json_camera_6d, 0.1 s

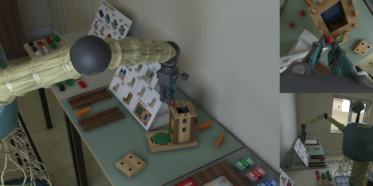R 122 21 1555, 2 81 59, -58 49 -65, 21. Base. Camera 1140, -2 -81 -58
{"arm": {"position": [0.122, 0.021, 1.555], "rotation": [0.816, 0.325, -0.477, -0.577, 0.489, -0.654], "gripper": 0.021}, "base": [0.000, 0.000, 0.000]}

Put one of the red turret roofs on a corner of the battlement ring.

{"arm": {"position": [0.122, 0.025, 1.558], "rotation": [0.816, 0.325, -0.478, -0.577, 0.489, -0.654], "gripper": 0.000}, "base": [0.000, 0.000, 0.000]}
